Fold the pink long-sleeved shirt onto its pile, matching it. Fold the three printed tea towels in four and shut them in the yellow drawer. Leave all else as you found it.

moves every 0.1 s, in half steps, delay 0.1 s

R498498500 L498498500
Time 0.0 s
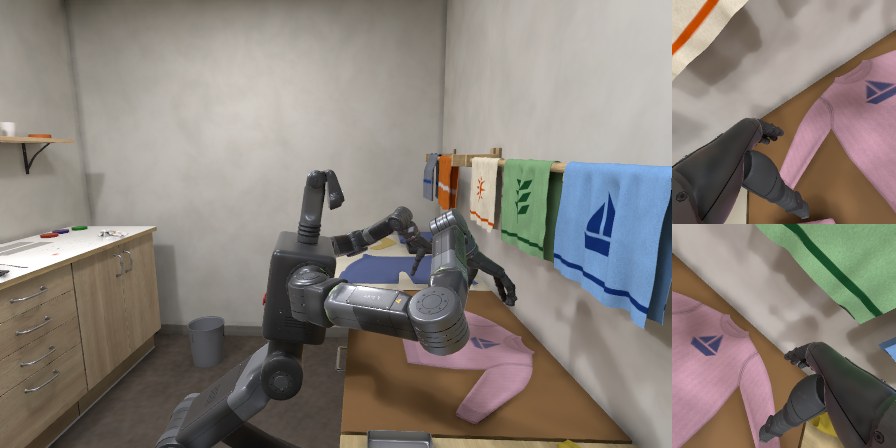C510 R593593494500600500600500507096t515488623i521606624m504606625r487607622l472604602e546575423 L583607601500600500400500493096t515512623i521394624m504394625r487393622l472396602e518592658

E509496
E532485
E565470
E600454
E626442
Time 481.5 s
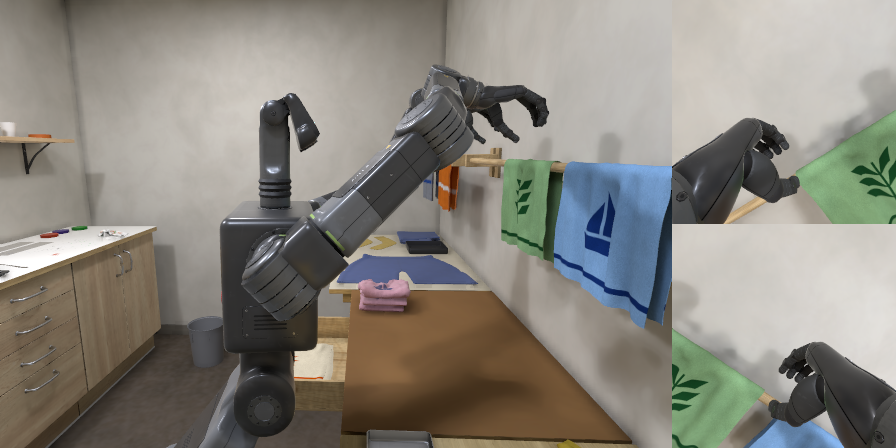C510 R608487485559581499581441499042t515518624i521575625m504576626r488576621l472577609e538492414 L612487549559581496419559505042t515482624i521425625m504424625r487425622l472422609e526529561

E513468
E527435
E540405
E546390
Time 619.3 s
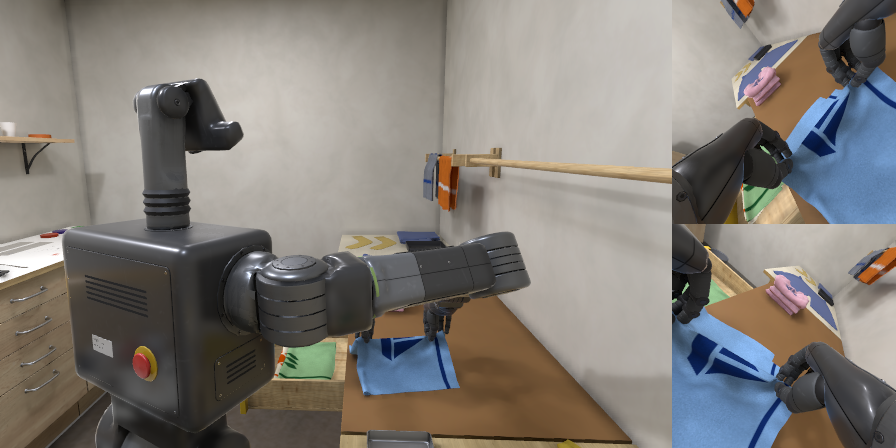C510 R564623506500599511499489599000t518544622i521558625m504558625r487553622l472555610e562545407 L519623505504599510470511405000t517456622i521441625m504443625r488447622l473445609e432578495

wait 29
R496486498 L496486498503500501500
R496476498502500499500 L495476499
R496464498506502499500 L495462499506502499500
R493458497507502500500 L494456501508502498500
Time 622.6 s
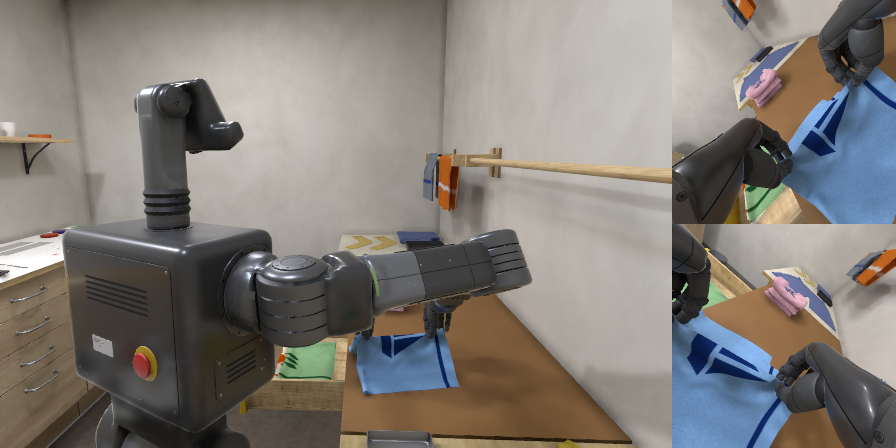C510 R564621506500599511499489599000t518544622i521558625m504558625r487553622l472555610e562543406 L519621505503599511470512405000t517456622i521441625m504443625r488447622l473445609e432577495

R495450499510502501500 L492448502510502497500
R492446498510502501500 L489444504510502497500e493472516
R490448499511504498500 L485446507510506497500
R487452498509506499500e504478484 L482452509508508498500
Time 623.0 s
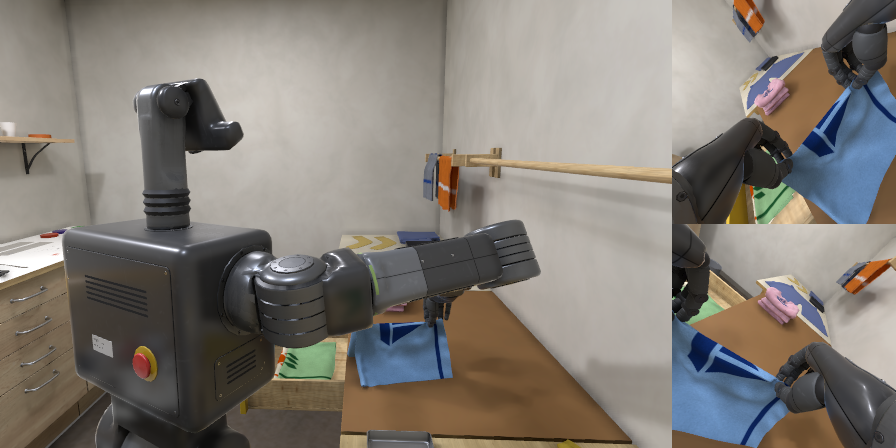C510 R563612506500598518501482598000t518544622i521558625m504558625r487553622l472555610e563539403 L518611505506598517469518407000t517456622i521441625m504443625r488447622l473445609e432574498

R478456499506510499500e503482482 L474458515505512497500
R469460500504514500500e504492484 L468462521503516498500
R457460502504516500500 L460464531503518498500
R448462503504518500500 L454466537503518498500
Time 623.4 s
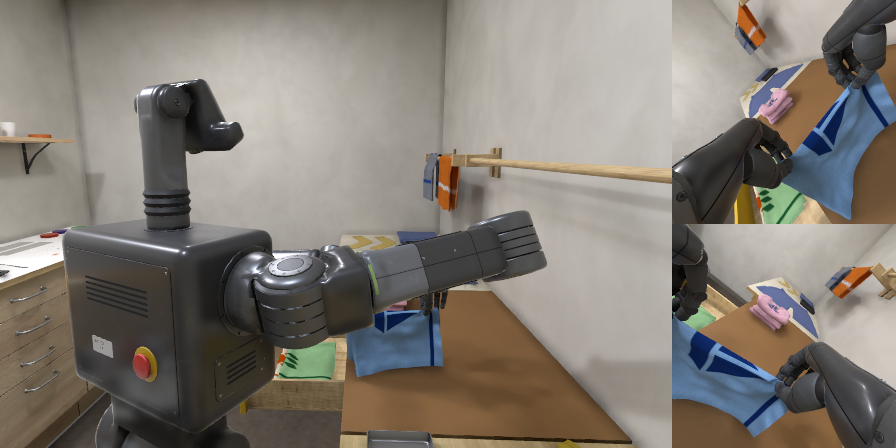C510 R559604507502598522508478597000t518544622i522558625m504558625r487553622l472555610e563535400 L514604509509597520461522411000t517456622i521441625m504443625r488447622l473445609e426570502

R442468505504518500500 L452472541503518498500
R441472503504518500500 L450474542503518498500
R442476505504518500500 L452476541503518498500e425484527
R444480504502518499500 L454480540502520499500e427482523
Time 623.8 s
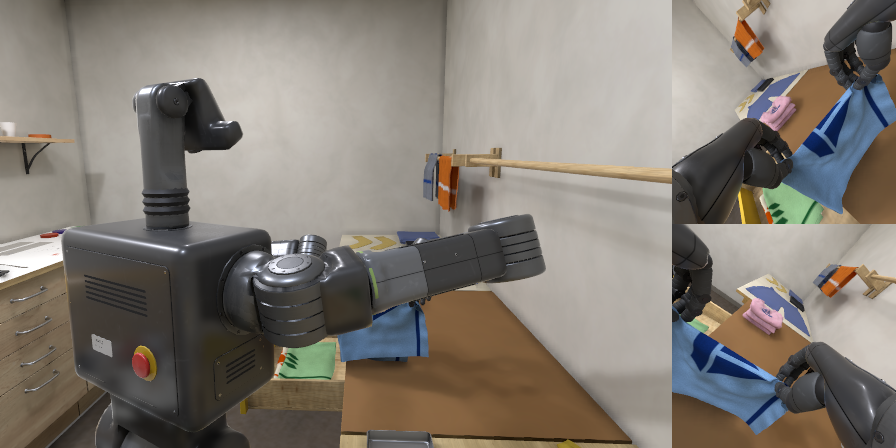C510 R549599507505597524519475595000t517544622i521558625m504558625r487553622l472555610e564536399 L505599517513597521451525417000t517456622i521441625m504443625r488447622l473445609e413567508

R445484505502520499500 L455484538502520499500e427484518
R445484505502520499500 L457486540500522500500
R442488505500518500500 L455486541500522500500
R442488505500518500500 L457488540500522500500
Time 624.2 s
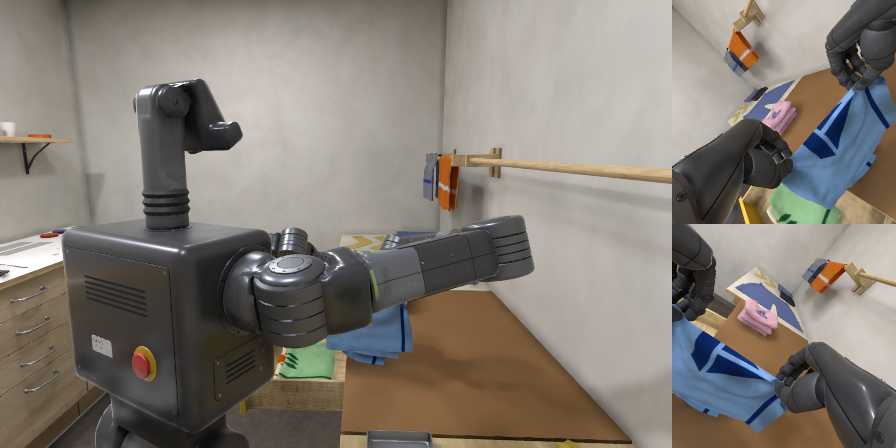C510 R539596509508596525531474591000t517544622i521558625m504558625r487553622l472555610e562536404 L498596524516597520440526424000t517456622i521441625m504443625r488447622l473445609e399564512

R446492504499516498500e481494546 L459490536500520500500
R454494505500514500500e480494540 L466494532500516500500
R464496503500512500500e483494534 L472494526499514498500
R473498502500510500500e486496527 L479496520499510498500
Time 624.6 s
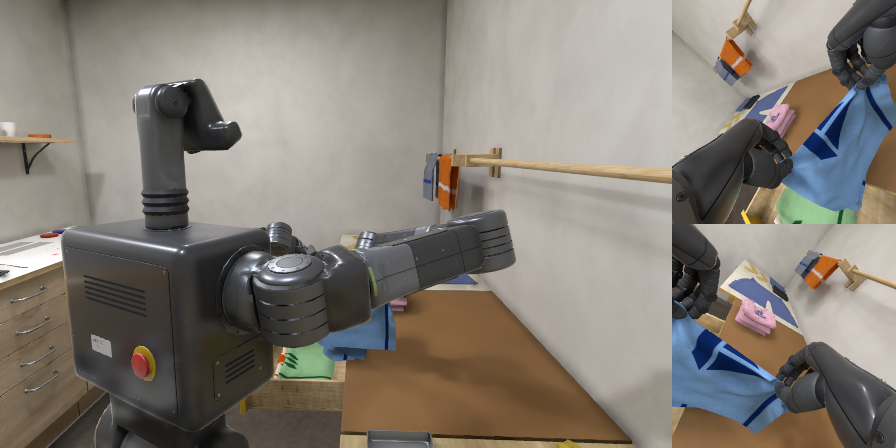C510 R530595510511597524540474588000t517544622i521558625m504558625r487553622l472555610e559536412 L490595531518597518431526432000t517456622i521441625m504443625r488447622l473445609e387562513

R486498499 L487496510
hold
R500498496
L499498498
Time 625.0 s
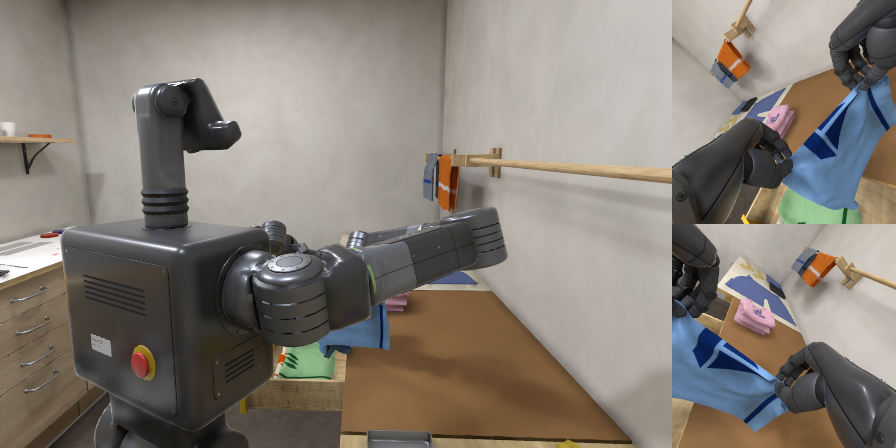C510 R527595510512596523543474586000t517544622i521558625m504558625r487553622l472555610e557535415 L488595533519597517429526435000t517456622i521441625m504443625r488447622l473445609e382562513

hold
hold
hold
R502498499
